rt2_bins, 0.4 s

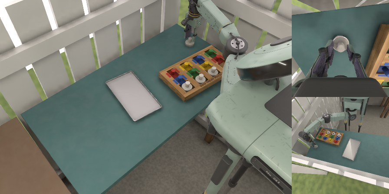R 786 -373 51, 0 0 -100, -100 2 0, 36. Base. Camera -24 569 996, 50 -38 -78, -61 -80 0

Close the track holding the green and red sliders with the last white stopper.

0 128 128 126 128 128 128 223 128 128 128
